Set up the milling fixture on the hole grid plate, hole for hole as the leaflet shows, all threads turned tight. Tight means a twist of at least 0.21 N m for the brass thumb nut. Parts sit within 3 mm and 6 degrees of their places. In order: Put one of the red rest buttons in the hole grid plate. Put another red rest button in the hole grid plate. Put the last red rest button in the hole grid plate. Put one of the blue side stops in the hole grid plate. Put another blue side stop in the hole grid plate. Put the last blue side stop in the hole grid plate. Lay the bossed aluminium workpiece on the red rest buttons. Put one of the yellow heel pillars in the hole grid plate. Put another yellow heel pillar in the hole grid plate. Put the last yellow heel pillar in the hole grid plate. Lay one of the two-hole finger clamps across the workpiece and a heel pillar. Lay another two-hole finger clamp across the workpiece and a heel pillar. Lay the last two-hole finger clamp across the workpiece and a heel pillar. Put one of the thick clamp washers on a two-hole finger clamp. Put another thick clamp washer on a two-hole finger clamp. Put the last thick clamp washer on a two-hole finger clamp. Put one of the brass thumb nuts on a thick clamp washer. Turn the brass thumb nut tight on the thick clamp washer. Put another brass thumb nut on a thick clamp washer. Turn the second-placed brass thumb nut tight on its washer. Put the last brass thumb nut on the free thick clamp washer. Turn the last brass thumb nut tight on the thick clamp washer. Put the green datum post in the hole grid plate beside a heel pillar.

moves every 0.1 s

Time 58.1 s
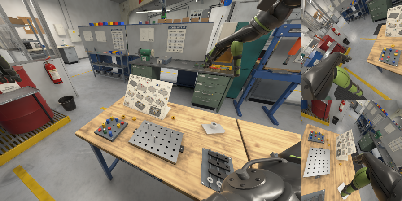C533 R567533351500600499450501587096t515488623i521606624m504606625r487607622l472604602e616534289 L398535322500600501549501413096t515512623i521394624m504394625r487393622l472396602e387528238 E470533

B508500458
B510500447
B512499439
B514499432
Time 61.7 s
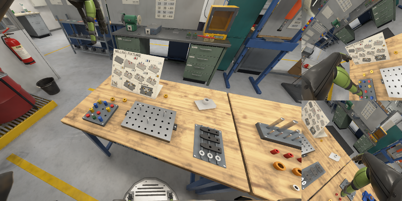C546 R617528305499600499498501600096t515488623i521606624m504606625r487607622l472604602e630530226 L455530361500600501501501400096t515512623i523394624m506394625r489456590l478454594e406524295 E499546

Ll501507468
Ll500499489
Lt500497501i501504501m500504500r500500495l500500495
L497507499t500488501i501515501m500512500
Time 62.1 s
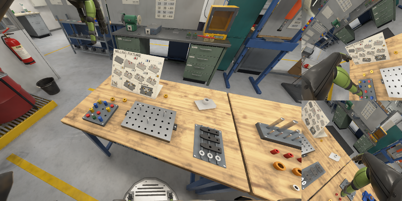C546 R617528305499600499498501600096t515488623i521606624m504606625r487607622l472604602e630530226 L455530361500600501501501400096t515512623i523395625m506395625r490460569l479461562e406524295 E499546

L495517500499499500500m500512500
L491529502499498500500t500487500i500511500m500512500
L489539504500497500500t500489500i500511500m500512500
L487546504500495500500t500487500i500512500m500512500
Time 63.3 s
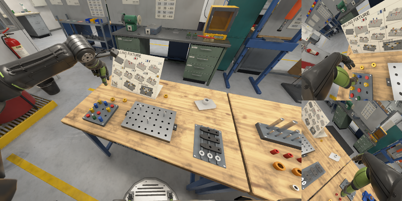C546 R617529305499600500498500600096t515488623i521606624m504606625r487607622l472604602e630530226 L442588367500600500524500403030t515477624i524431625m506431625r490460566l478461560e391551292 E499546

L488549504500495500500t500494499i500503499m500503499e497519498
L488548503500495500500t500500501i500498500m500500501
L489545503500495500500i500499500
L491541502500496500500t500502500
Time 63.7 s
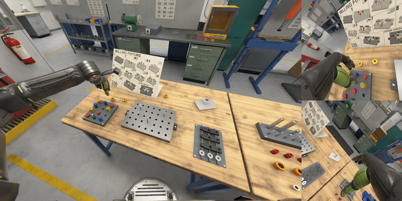C546 R618528305500600499498501600096t515488623i521606624m504606625r487607622l472604602e630530226 L437609370500600499531499405028t515475625i524432625m506431626r490460566l478461559e390559291 E499546

L493535501501496500500
L496525500
L498516499500499500500
L499510499
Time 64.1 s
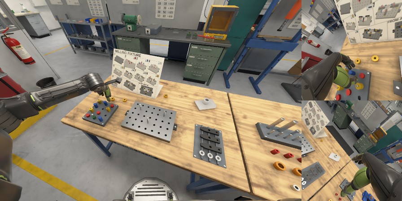C546 R618528305500600499498501600096t515488623i521606624m504606625r487607622l472604602e630530226 L436621370500600500535500406029t515475624i524431625m506431626r490460566l478461559e390565291 E499546

L500507499
hold
L499500499
hold
hold
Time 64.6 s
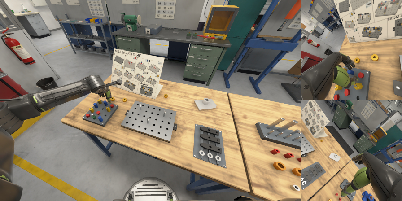C546 R617528305499600499498501600096t515488623i521606624m504606625r487607622l472604602e630530226 L436623370500600500535500406029t515475624i524431625m506431626r490460566l478461559e391566291 E499546

hold
hold
hold
L499498499
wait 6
L500507497
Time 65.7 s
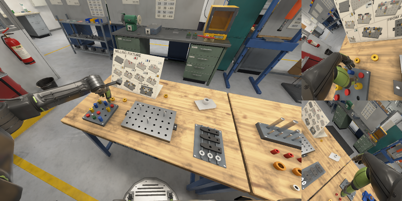C546 R618528305500600499498501600096t515488623i521606624m504606625r487607622l472604602e630530226 L436623370500600500535500406029t515475624i524431625m506431626r490460566l478461559e391566291 E499546

L501516496e501505500
L500520497e502505501
L499519499
L499518499501500500500
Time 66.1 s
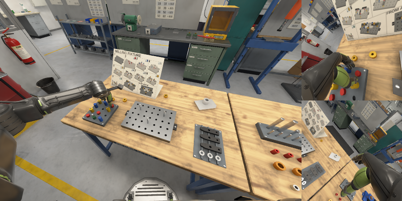C546 R618528305500600499498501600096t515488623i521606624m504606625r487607622l472604602e630530226 L436631369500600499535499406029t515475624i524431625m506431626r490460566l478461559e391569291 E499546

L499515499
L499511499
L499507499
L499503499
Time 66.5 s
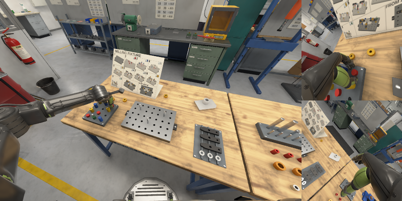C546 R618528305500600499498501600096t515488623i521606624m504606625r487607622l472604602e630530226 L436637370500600500535500406029t515475624i524431625m506431626r490460566l478461559e392571291 E499546

hold
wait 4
Lt500496500i500504500m500506499
hold
Lt500496500i500505500m500506499
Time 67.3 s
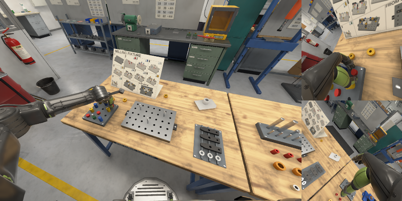C546 R617528305500600499498501600096t515488623i521606624m504606625r487607622l472604602e630530226 L436637370500600500535500406023t515473624i524434625m506435625r490460566l478461559e392571291 E499546

Lt500497500i500505500m500505500
Lt500497500i500505500
Lt500497500i500505500m500504500
Lt500498500i500501500m500501500
Lt500491497i499503498m500503498r500499498l501500499
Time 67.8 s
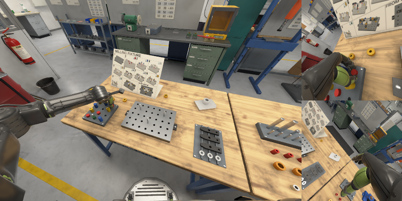C546 R618528305500600499498501600096t515488623i521606624m504606625r487607622l472604602e630530226 L436637370500600500535500406016t515471625i524439626m506440625r490460566l478461559e392571291 E499546

Lt501485495i498506497m500506497r500500497l501500497
Lt501484495i498507498m500507497r500500497
L500496499i499509498m500508497r500500497l501500497
L500491499r500500497l501499498
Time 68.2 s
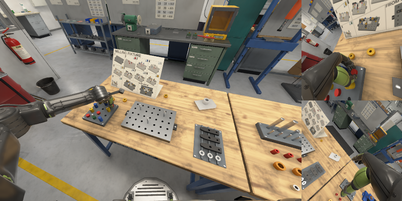C546 R618528305500600499498501600096t515488623i521606624m504606625r487607622l472604602e630530226 L436636369500600500535500406014t515469624i523439625m506440625r490460562l479461556e392571291 E499546

L501485499i499509497r500500497l501499498
L504481497r500500497l500500498
L514479494
L527480489r500499497l500500498e509492510
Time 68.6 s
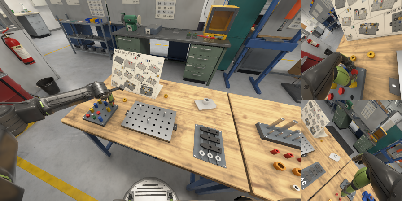C546 R618528305500600499498501600096t515488623i521606624m504606625r487607622l472604602e630530226 L439629368500600500535500406014t515469624i524440625m506441625r491460559l479461554e392569291 E499546

L537483485e514493514
L544487483e518497516
L546491481r499499499l500499499e523501518
L548491481e528501520
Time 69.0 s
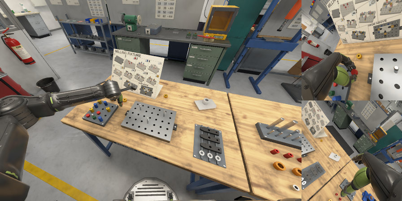C546 R617529305500600499498501600096t515488623i521606624m504606625r487607622l472604602e630530226 L458624361500600500535500406014t515469624i524440625m506441625r491459557l479460552e399567298 E499546

L548492481e531502520
L548493480t502485496r500499499l500499499e535501520
L548494480e538501519
L548495481e539503517
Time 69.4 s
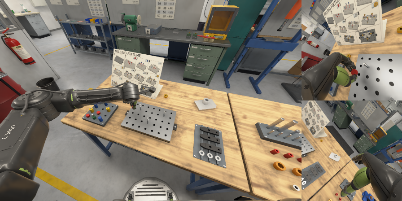C546 R617529305500600499498501600096t515488623i521606624m504606625r487607622l472604602e630530226 L479621353500600500535500406014t515469624i524440625m506441625r490458556l478459551e414568306 E499546

L546498482e542503515
L543501482
L534506485500500500500
L522513490
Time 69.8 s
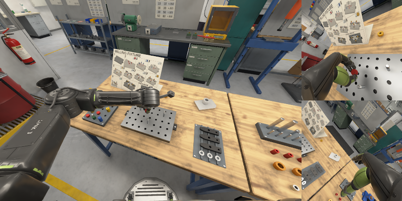C546 R617529305500600499498501600096t515488623i521606624m504606625r487607622l472604602e629530226 L498622345500600500535500406014t515469624i524440625m506441625r490458556l478459551e430570311 E499546

L511515494
L503515497
L499512499
L499508499
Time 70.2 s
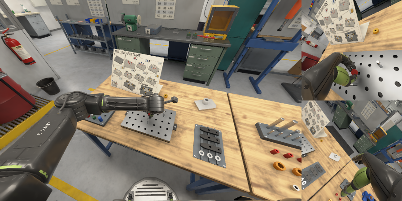C546 R617528305500600499498501600096t515488623i521606624m504606625r487607622l472604602e629530226 L501629344500600500535500406014t515469624i524440625m506441625r490458556l478459551e433574311 E499546

L499504499
L499501499
hold
hold
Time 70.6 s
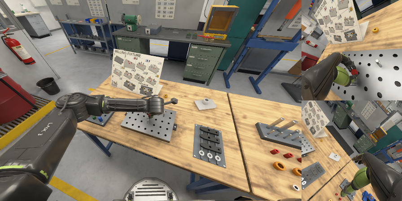C546 R617529305499600499498500600096t515488623i521606624m504606625r487607622l472604602e629530226 L501630344500600500535500406014t515469624i524440625m506441625r490458556l478459551e433575311 E499546

hold
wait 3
L499499500
L499501500
L499501500
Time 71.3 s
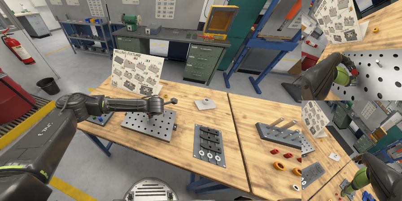C546 R617529305499600499498501600096t515488623i521606624m504606625r487607622l472604602e629530226 L501631344500600500535500406014t515469624i524440625m506441625r490458556l478459551e433575311 E499546

L498501501
L498502501
L499502499
L499502499
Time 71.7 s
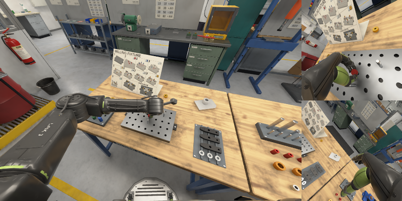C546 R617529305500600499498501600096t515488623i521606624m504606625r487607622l472604602e629530226 L501632345500600500535500406014t515469624i524440625m506441625r490458556l478459551e433576311 E499546

L499502499
L499501499
L499501499
L499502499
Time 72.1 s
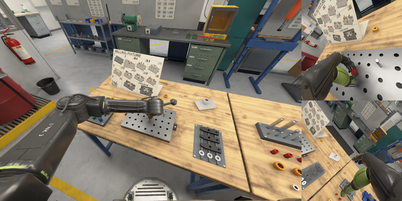C546 R617529305499600500498500600096t515488623i521606624m504606625r487607622l472604602e629530226 L501633345500600500535500406014t515469624i524440625m506441625r490458556l478459551e433577311 E499546

L499502499
L499504499t502484495i498507498m499506497r500499500
L499504499
L499504499
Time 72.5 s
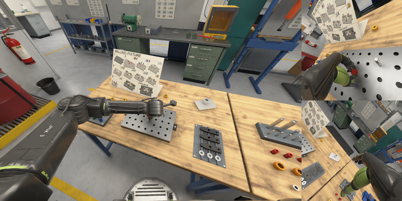C546 R617529306499600499498501600096t515488623i521606624m504606625r487607622l472604602e629530226 L501635345500600500535500406014t516469624i523439626m506441625r490457556l478459551e433578310 E499546

L499504499e502498501
L499503499e502498501
hold
hold
hold
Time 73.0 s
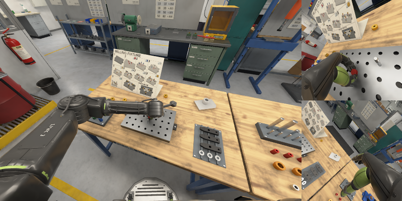C546 R617528306499600499498501600096t515488623i521606624m504606625r487607622l472604602e629530227 L501636345500600500535500406014t516469624i523439625m506441624r490457556l478459551e433577311 E499546

Lt501492498i500504499m500503499
Lt500499500i500499500m500500501
Lt500502500i500498500m500498500
Lt500504500i499496500m500496500
Lt500506500i500493500m500491500r500501502l500501501
Lt500506500r500503503l501503503
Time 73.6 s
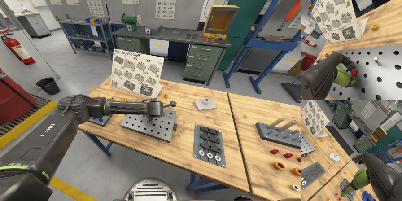C546 R617528306500600499498501600096t515488623i521606624m504606625r487607622l472604602e629529226 L501636345500600500535500406023t516473624i523435626m506436625r490457556l478459551e433577311 E499546

L499499499t500502500r500502506l500502505
Lm501498500r500501504
L499493499r500500503l500500502
L499484499r500500502l500499503
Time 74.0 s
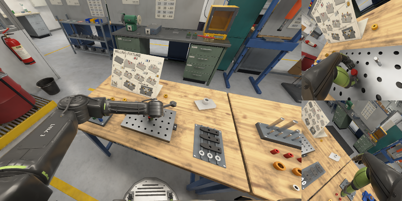C546 R617528305500600499498501600096t515488623i521606624m504606625r487607622l472604602e629530226 L501635345500600500535500406029t516476624i524431626m506431625r490460562l478461556e433577311 E499546

L495476500t499500500r500500502
L489471500r500500502
L478471501r500500502l501500501
L465477503r500500502e469484495
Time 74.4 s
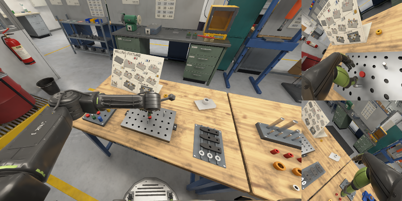C546 R617528305499600499498501600096t515488623i521606624m504606625r487607622l472604602e629530226 L496624345500600500535500406030t515476624i524431626m507431625r490460564l478460558e428572311 E499546

L455484504e461487490
L450492504l500501501e457492485
L448498504e457495481
L447501505e457496477
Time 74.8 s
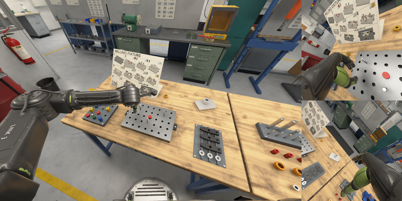C546 R617528305499600499498501600096t515488623i521606624m504606625r487607622l472604602e630530226 L475620348500600500535500406030t515476624i524431626m507431625r490460565l479461559e409567304 E499546

L447503505e459497474
L447504504e462497472
L447504505
L446504505
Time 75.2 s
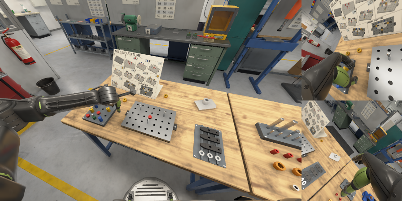C546 R617529305499600500498500600096t515488623i521606624m504606625r487607622l472604602e630530226 L452622351500600500535500406030t515476624i524431626m507431625r490460566l479461559e392566292 E499546

L446504505
L447505505500499499500
L450508504e480496473
L454511504500500500500
